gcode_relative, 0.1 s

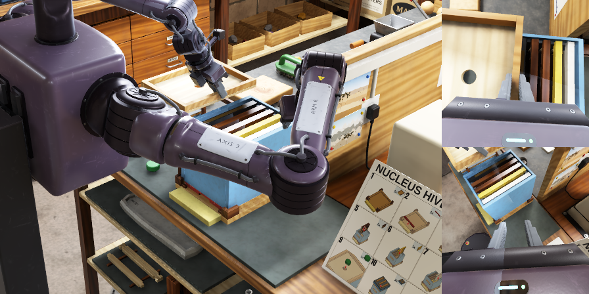R 532 -187 370, 32 56 -76, 87 -50 0, 35. L 602 159 285, 51 0 -86, 1 -100 0, 14. Base. Camera -483 -1093 1148, 56 64 -53, 76 -65 2

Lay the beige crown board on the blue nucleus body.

T2 G91 G1 X0.2 Y-21.9 Z-1.1 A0.0 B0.0 C0.0 S0.2
